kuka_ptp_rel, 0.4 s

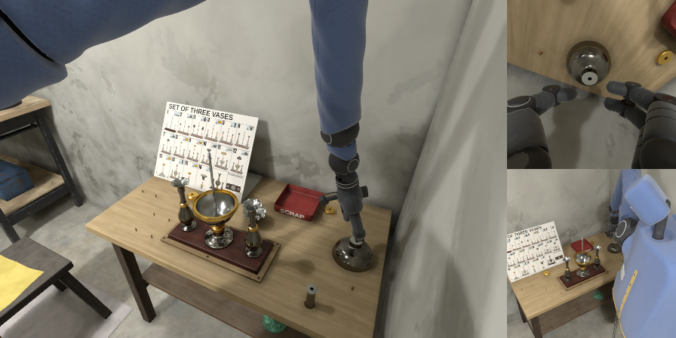R joints 28 116 -110 98 -14 -2 118, -41 -1011 854, -13 -26 -96, 77 -63 7, 44, tips 0 -34 159, 15 32 160, -15 32 160. Torso joints 807. Base. Camera -375 -378 1493, 67 -50 -54, -61 -79 -2

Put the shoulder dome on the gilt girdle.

PTP_REL {A1 0.68, A2 -3.41, A3 -3.24, A4 -3.21, A5 2.51, A6 -0.15, A7 0.67}
GRIP(44.1)
